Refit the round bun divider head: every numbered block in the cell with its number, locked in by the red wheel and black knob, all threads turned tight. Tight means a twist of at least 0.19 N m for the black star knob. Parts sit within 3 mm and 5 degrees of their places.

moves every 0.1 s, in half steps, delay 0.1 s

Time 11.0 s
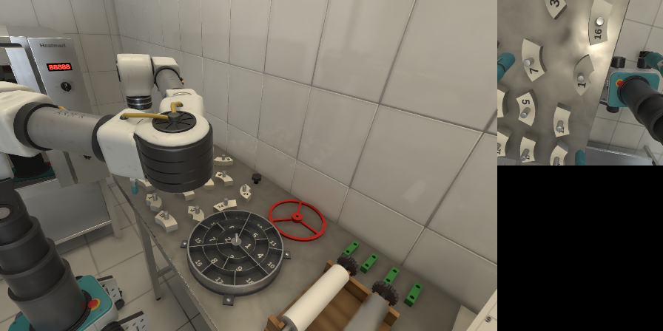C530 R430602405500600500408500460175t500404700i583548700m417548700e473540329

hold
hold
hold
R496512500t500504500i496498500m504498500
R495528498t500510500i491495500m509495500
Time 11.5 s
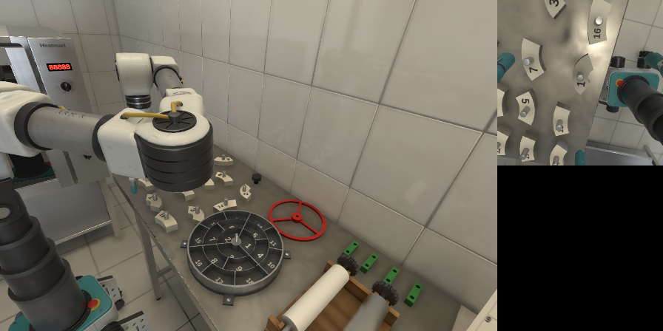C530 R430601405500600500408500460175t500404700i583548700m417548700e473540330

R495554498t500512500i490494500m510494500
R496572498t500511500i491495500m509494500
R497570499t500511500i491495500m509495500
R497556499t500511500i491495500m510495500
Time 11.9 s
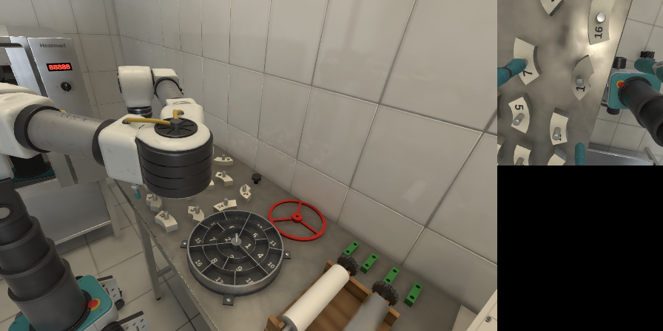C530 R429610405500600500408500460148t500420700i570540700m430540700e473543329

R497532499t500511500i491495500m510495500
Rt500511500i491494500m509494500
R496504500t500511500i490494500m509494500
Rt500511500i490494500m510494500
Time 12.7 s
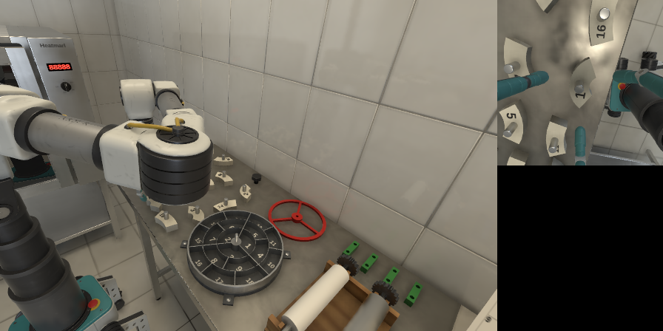C530 R429616405500600500408500460089t500450700i544526700m456526700e472545328

Rt500512500i490494500m510494500
Rt500512500i489494500m511494500
Rt500512500i489494500m511494500
Rt500513500i489494500m511494500
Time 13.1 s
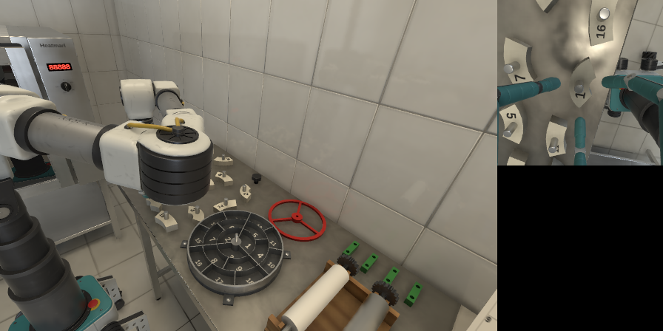C530 R429616405500600500408500460057t500467700i531518700m469518700e472545328

Rt500506500i490494500m509494500
Rt500504500i495497500m505497500
Rt500504499i497498499m503498499
Rt500501500i499499500m501500500
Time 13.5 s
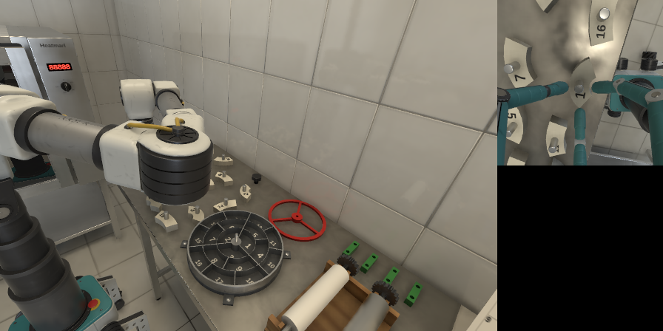C530 R429616405500600500408500460034t500477700i520512700m480512700e472545328

R497500499t500503500i497498500m503499500
R497508499t500505500i496498500m504498500
R497520499i495497500m504497500
R497534499t500505500i496497500m504497500
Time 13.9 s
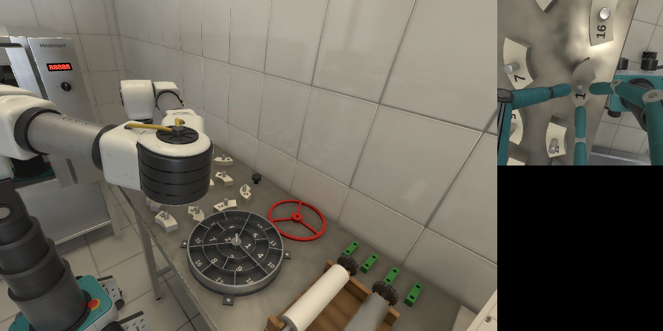C530 R429617405500600500408500460025t500482699i517510699m483510699e472545328

R497540499t500505500i496498500m504497500
R497536502t500505500i496498500m504498500
R497524502t500505500i496498500m504498500
Rt500499500i496497500m504498500
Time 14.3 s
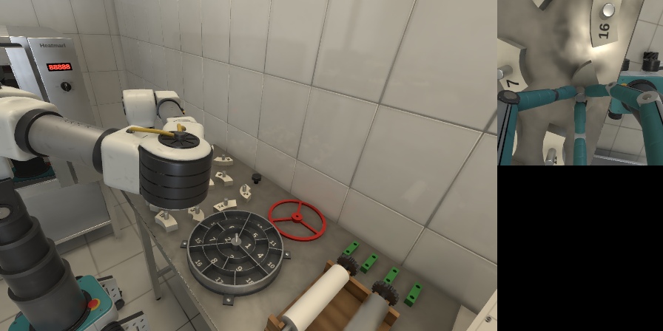C530 R429623405500600500408500460013t500488699i511507700m488507700e472547328

R497504499i499500500m505497500
Rt500505498i495497498m504498498
R497500499t500510497i490495496m509495496
Ri489494496m509495496
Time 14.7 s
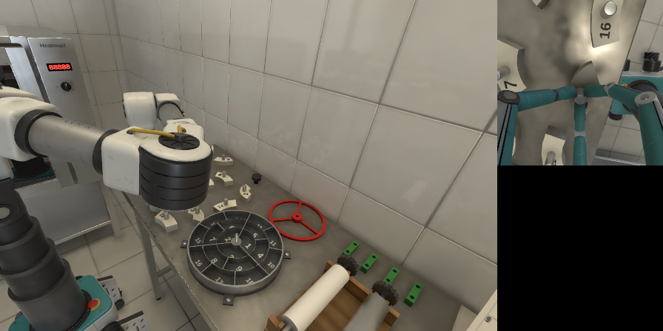C530 R430624405500600500408500460010t500489699i511506700m490505700e472548328

Rm510495496
hold
hold
R497482499
R497460499
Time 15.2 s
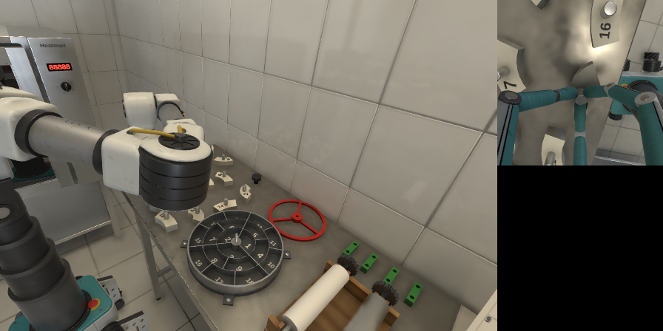C530 R429624405500600500408500460009t500490699i510506699m490506699e472548328

R502426499500502500500
R510400494500504500500e499460478
R535400480500508500500
R561414466500514500500t500509497i487493494m512494495
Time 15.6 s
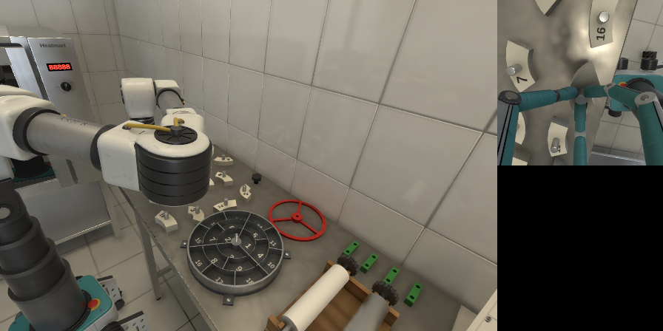C530 R431613405500600500408500461009t500490699i510506700m490506699e472545327

R594444447500520500500t500510497i486493494m513493495
R618470433500526500500i485492494
R637488425500528500500m514492494
R646496420499530498500
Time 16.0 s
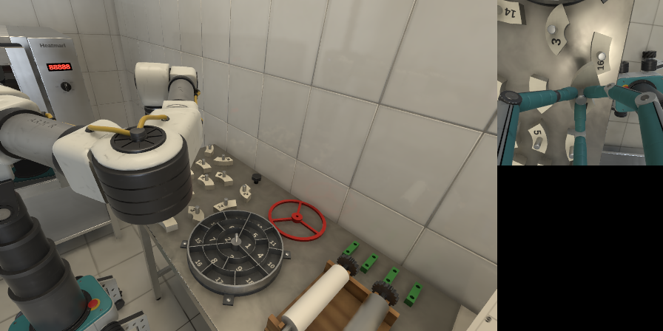C530 R446604396499600500404500472009t500490699i510506699m490506699e468540313

R648496421499530498500m514493494
R647498419499530498500
R647498419499530498500
R647498419499530498500
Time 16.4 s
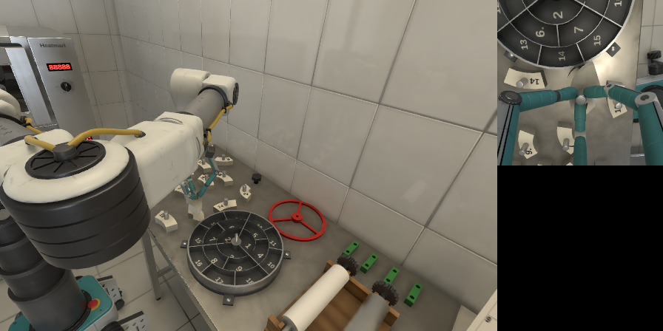C530 R471604384499600500401499489009t500490699i510506699m490506699e459538297

R646496420499530498500
R640496423499530498500
R623500433499526498500
R601508443499522498500
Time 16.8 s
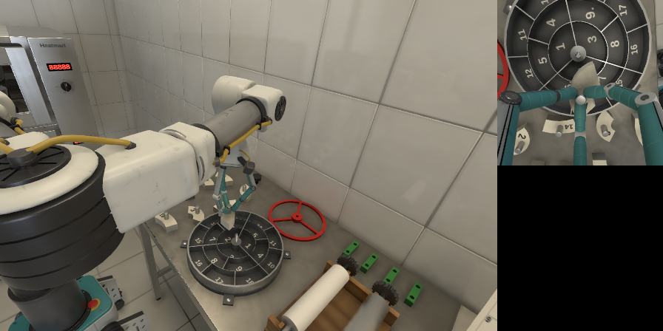C530 R495604371499600500400499506009t500490699i510506699m490506699e455536292

R568526462501516497500
R538542478
R515548489
R504540495
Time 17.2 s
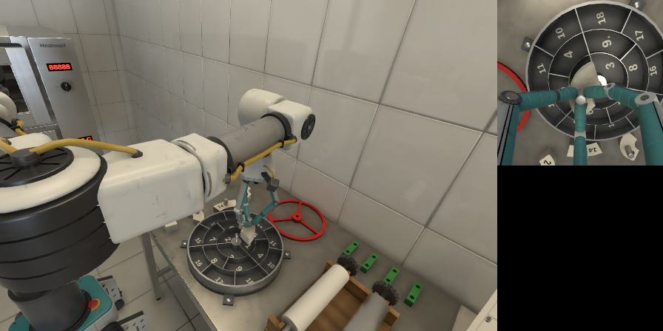C530 R506610365499600500401499514009t500490699i510506699m490506699e455536291

R499524498499500498500
Rt500510496i485493494m514494495
hold
hold
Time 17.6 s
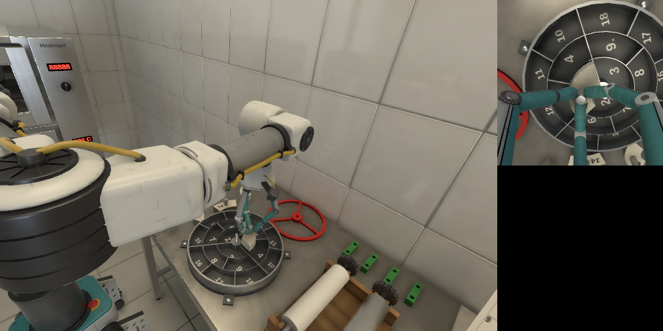C530 R507614364500600500401500514009t500491699i510506699m490506699e455536291

hold
R496498500
R497502502
R497504502501500502500
R498506501
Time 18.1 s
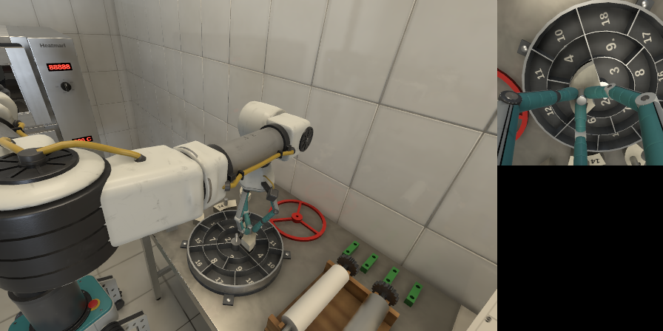C530 R507614364500600500401500514009t500491698i509507699m490506699e455536291

R497506499
R497506499
R496506500
R496504500
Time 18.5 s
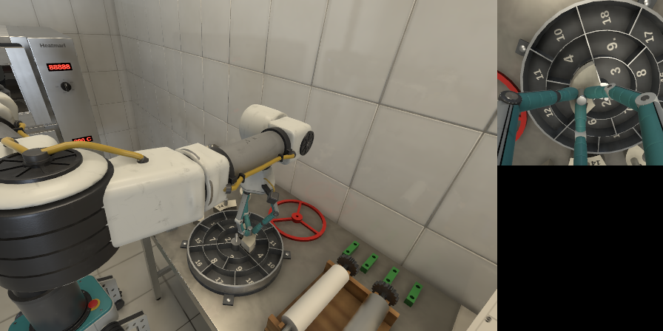C530 R507616364499600500401499514009t500491698i509507699m490506699e455537292

R496506500
R497508499
R497510499
R497510499
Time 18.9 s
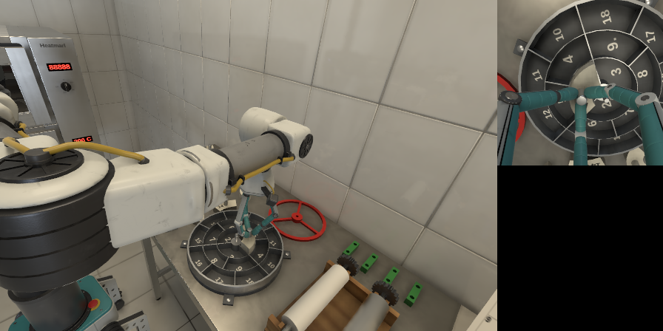C530 R507618364499600500401499514009t500491698i509507699m490506699e455537292

R496512500
R496512500
R496512500
R497510499
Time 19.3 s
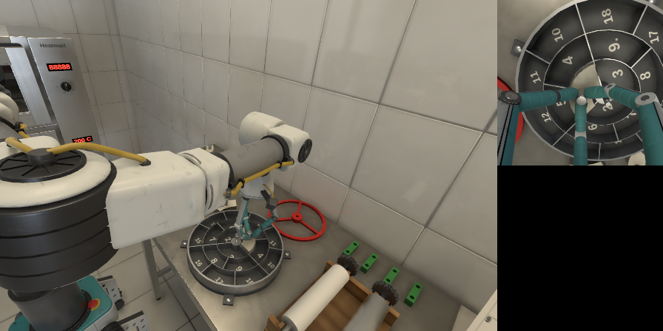C530 R507620364499600500401499514009t500491698i509507699m490506699e455537292

hold
hold
Rt499509497i485493494m514495495
hold
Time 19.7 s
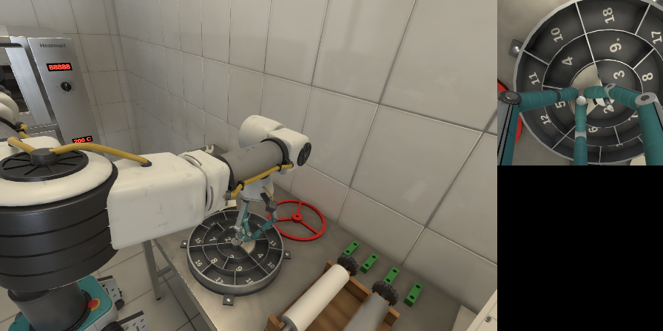C530 R507621364499600501401499514009t500491699i509507699m490507699e455537292

hold
Rt500505499i491496497m508497497
R496496500t500501500i498499500m501499500
R496484500t500499500i501500500m499500500
R497470502t500499500i501501500m499501500
R497450506t500498499i502501499m499501499
R495440516t500498500i502501500m498501500
R495450540500504500500t500492500i506503500m494503500
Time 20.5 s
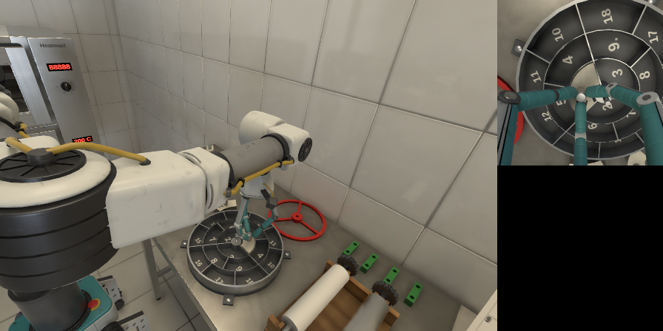C530 R507618365499600500401499514013t500488699i511508699m488507699e455537292

R493470568500508500500t500491501i507503500m493504500
R491486602499514498500
R489494628499518498500t500497500i503501500m497501500e556518590
R486494646499520498500e560514606
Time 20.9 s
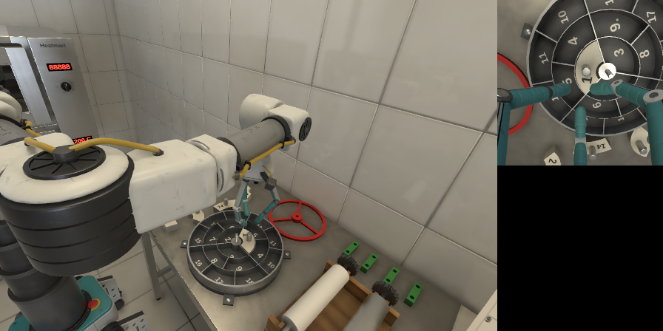C530 R506612374499600501402499518030t500479699i518511699m482511699e459538298

R485496653499520498500t500499500
R486496655499520498500
R487496652499522498500
R487502643502520499500
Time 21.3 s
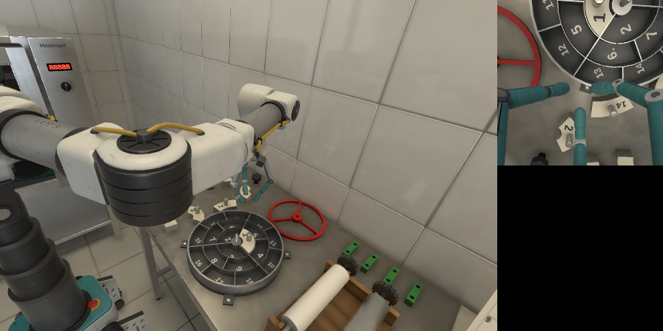C530 R505612398500600500404500529032t500478699i519511699m481511699e469541316

R487510627502518499500
R490518595502512499500
R491522565502508499500
R494518533
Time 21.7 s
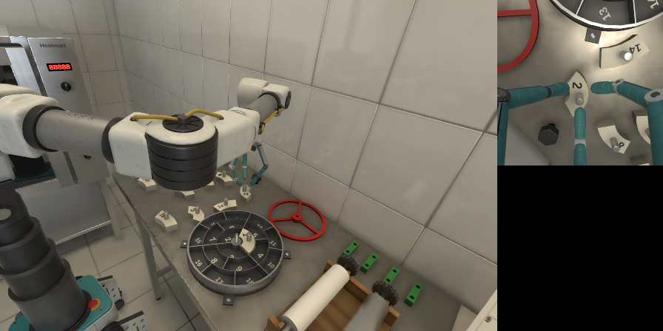C530 R503614419500600500408500539032t500478699i519511699m481511699e474543335

R494508515
R498502504499502498500
hold
hold
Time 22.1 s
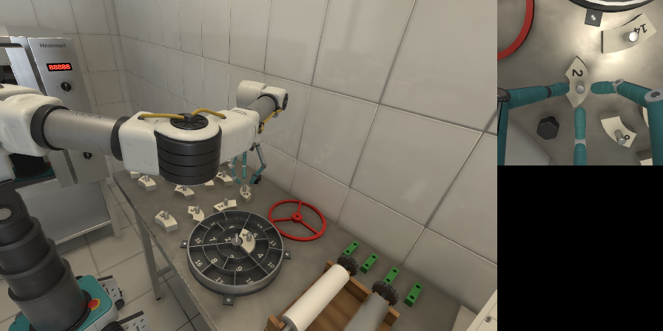C530 R503616424500600500408500540032t500478699i519511699m481511699e474544339

R497496499500500500500
R496502500t500504500i496498500m504498500
R495512498
R495526498t500504500i496497500m504498500
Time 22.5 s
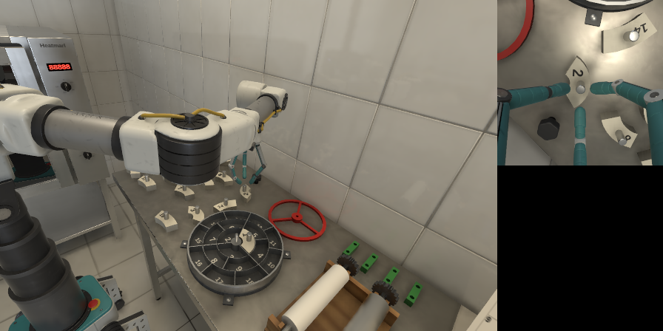C530 R503617424500600500409500541027t500480699i517510699m483510699e474544339

R496536498t500504500i496497500m504498500
R497538499t500504500i496498500m504498500
R497530499t500504500i496498500m504498500
R496518500t500504500i496498500m504498500
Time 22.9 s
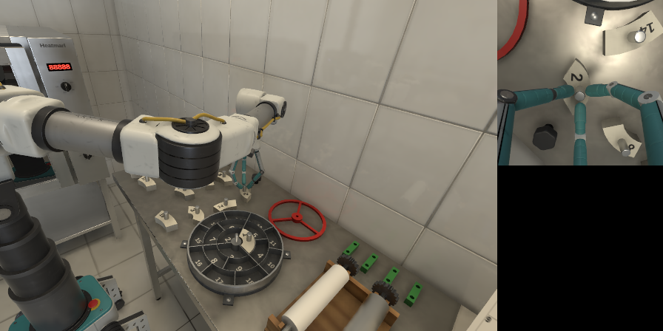C530 R503622423500600500409500541016t500485699i512507699m488507699e474546339

Rt500504500i496498500m504497500
Rt500499500i500499500m504497500
Rt500502499i497498499m503498499
R497500499t500507498i492495497m508496497
Rt500509497i490495496m509495496
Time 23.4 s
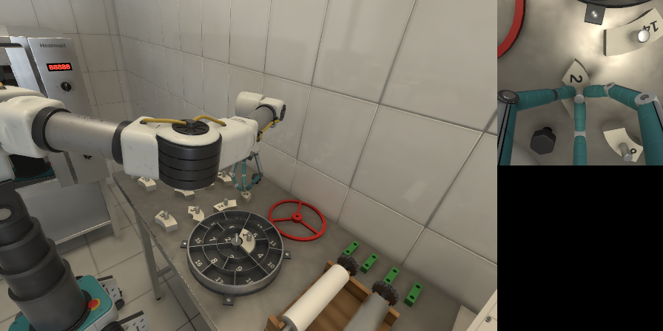C530 R502624424500600500409500541010t500487699i510505699m491505700e474547339

hold
Rt500509497i490494496m510494496
hold
Rt500509497i488493495m512493495
R497496499t500510496i487492494m513492494
R497482499
R497462499t500510497i488492495
R495428496502502499500
R493404488500506500500
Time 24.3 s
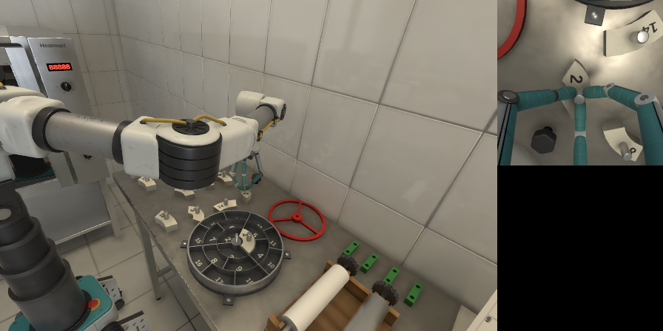C530 R503623423500600500409500541009t500488699i509505699m491505699e474546339

R489398465500518500500
R485410437500530500500
R478440400500548500500
R471466372500560500500
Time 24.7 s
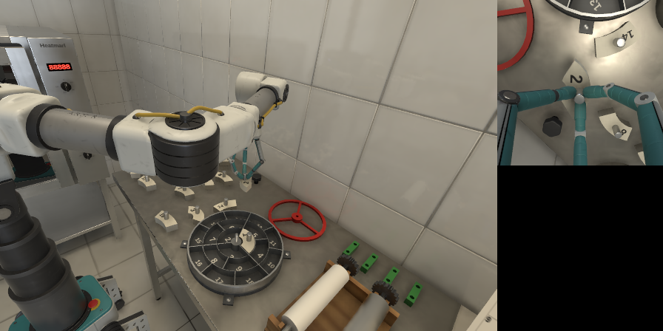C530 R502608419500600500412500548009t500488699i509505699m491505699e474542334

R467486353500570500500
R467494344498574501500
R467496344499576503500
R466496349499574503500
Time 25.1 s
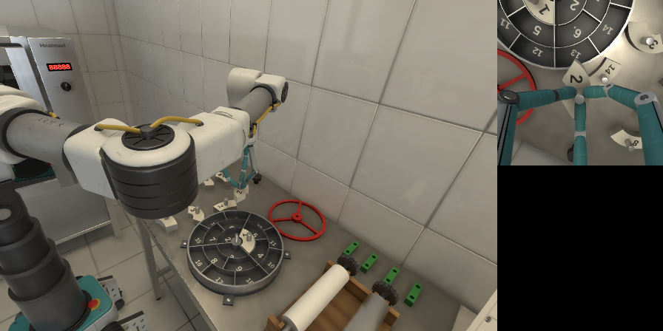C530 R498604397501600500435500576009t500488699i509505699m491505699e468540313

R470500370498564501500
R473508396498550501500
R482528432500534500500
R489544460
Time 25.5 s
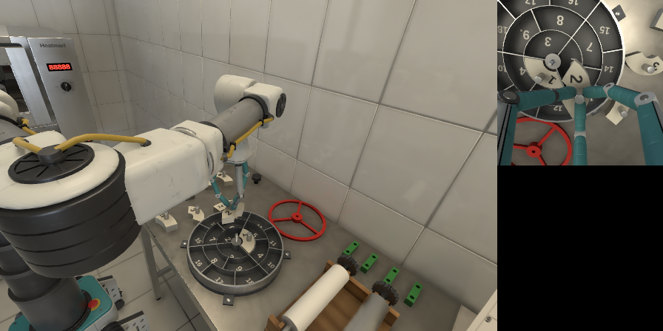C530 R493605375500600500467500594009t500488699i509505699m491505699e457537294

R495548482500510500500
R496540493
R496524498i488492495m512492495
hold
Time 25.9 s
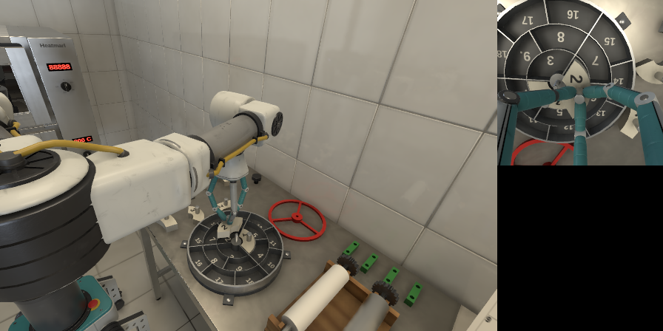C530 R492612370500600500476500597009t500488699i509505699m491505699e453536289

hold
hold
R498498501
R498500501
R498504501499500503500
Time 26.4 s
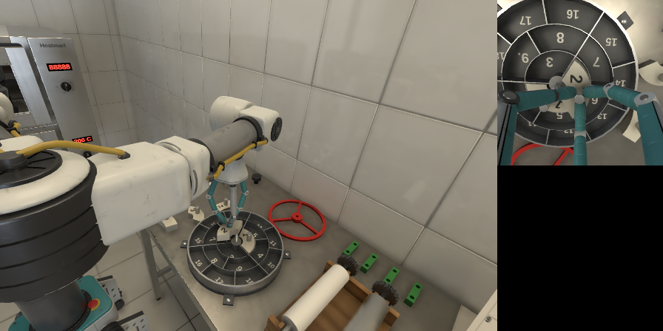C530 R492614370500600500476500597009t500488699i509505699m491505699e453536289

R498506501
R496508500
R496508500
R496506500
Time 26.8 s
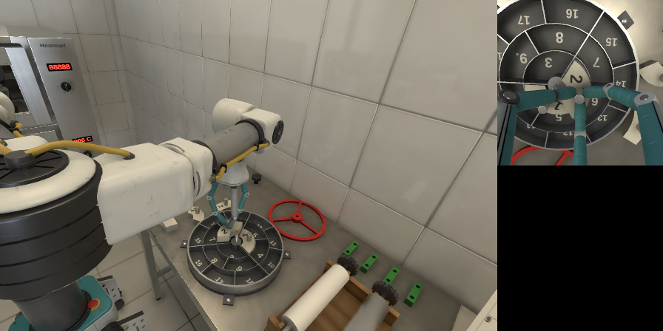C530 R492615370499600500476500597009t500488699i509505699m491505699e454536290

R497504499
R497504499
R497506499
R497510499
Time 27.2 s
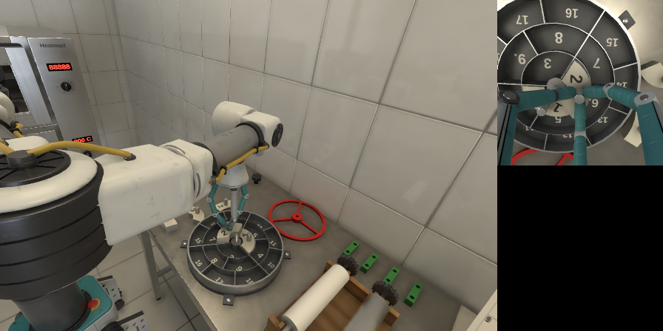C530 R492617370499600500476500597009t500488699i509505699m491505699e454536290

R497512499m511491495
R497512502
R497512502
R496512500
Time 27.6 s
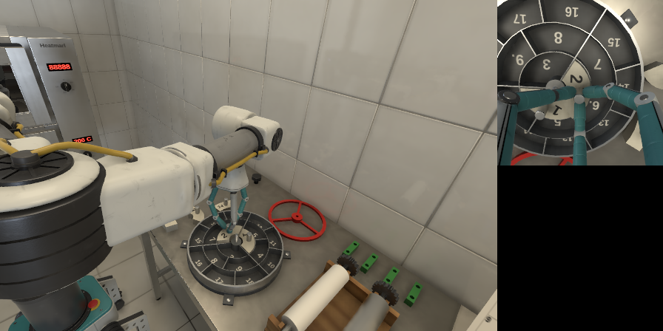C530 R492619370499600500476500597009t500488699i509505699m491505699e454536290

R497512499
hold
hold
hold
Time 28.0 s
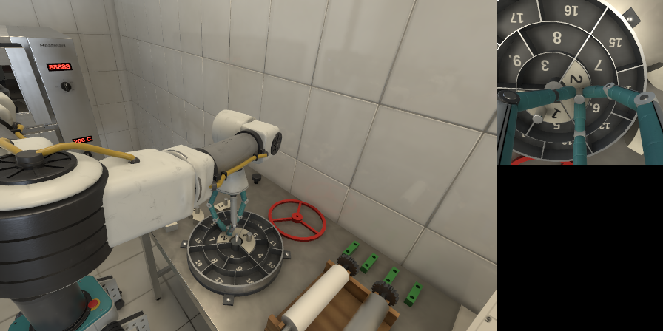C530 R492621370499600500476500597009t500488699i509505699m491505699e454537290

Rt500506498i493495497m507495497
R496496500t500501500i499499500m501499500
R496482500t500499500i501500500m499500500
R496466500500498500500t500499500i501501500m499501500
R495448503500492500500t500498500i502501500m499501500
R490440506500482500500t500498500m498501500
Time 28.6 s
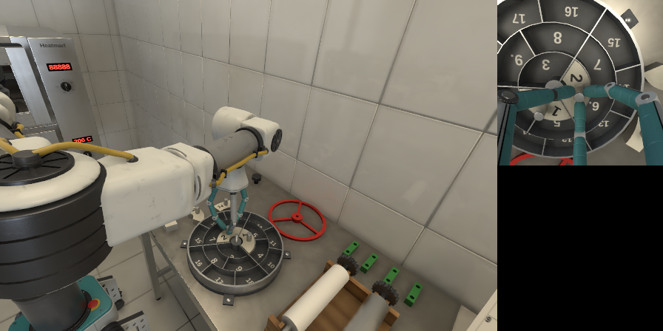C530 R492619370499600500475500597013t500486699i511506699m489506699e454536290

R479454516500458500500t500493500i507504500m493504500
R468472525500434500500t500493500i507505500m492505500
R457488534499408498500i506504500
R450494542501392497500
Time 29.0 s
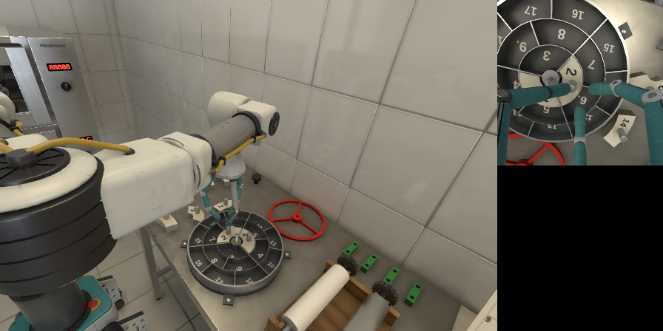C530 R489612372499600500452500588029t500479699i518510699m482510699e454536291

R447498544502384499500
R445498545500380500500
R444498543500378500500
R444498543500378500500
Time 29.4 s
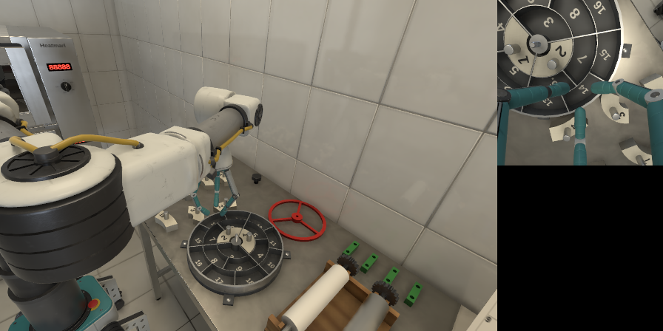C530 R481612379500600499409500541032t500478699i519511700m481511700e457537294

R444496543500378500500
R445498545500380500500
R448502543500384500500
R451510539501392502500e518504524
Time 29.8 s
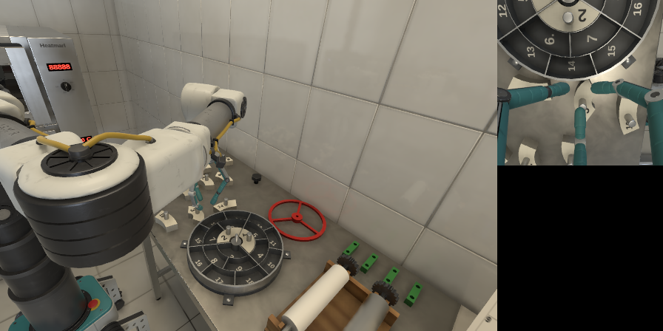C530 R472612387500600499403500474032t500478699i519511700m481511700e460538298

R459518530501414502500e513502518
R471522521501440502500e509500511
R482518513500466500500
hold
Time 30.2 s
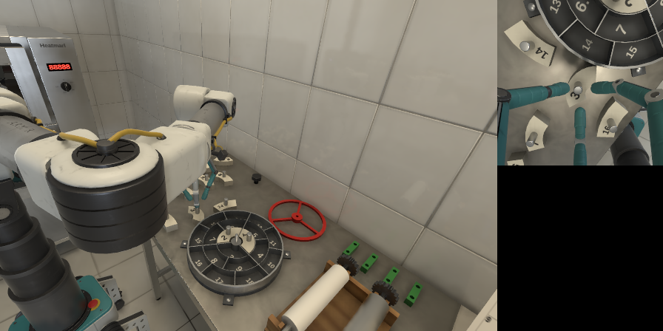C530 R467615391500600499425499434032t500478699i519511700m481511700e463539303

R495502503502494499500
hold
R497498499
hold
